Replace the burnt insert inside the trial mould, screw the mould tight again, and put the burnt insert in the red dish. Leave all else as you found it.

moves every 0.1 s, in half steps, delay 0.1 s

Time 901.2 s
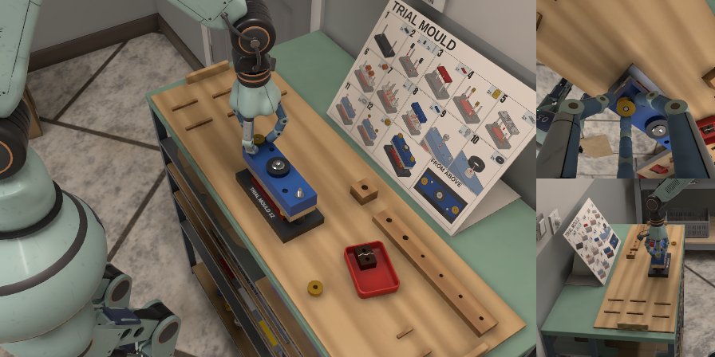C548 R489681436500600500582500442034t500475646i521512647m479513647e422563425

R500500500498382500500
R500500500500384500500
R500500500500380500500
R500500500500382500500
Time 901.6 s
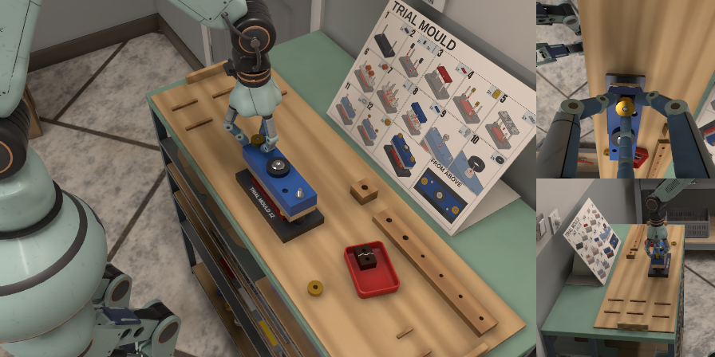C548 R490681436500600500596500527034t500475646i521512647m479513647e422563425

R500500500500382500500
R500500500498382500500
R500500500498382500500
R500500500500382500500
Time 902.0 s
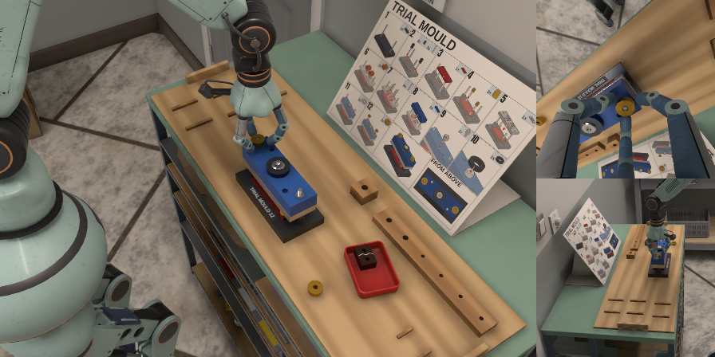C548 R490681436500600500540500592034t500475646i521512647m479513647e422563425

R500500500500380500500
R500500500500382500500
R500500500498382500500
R500500500498382500500
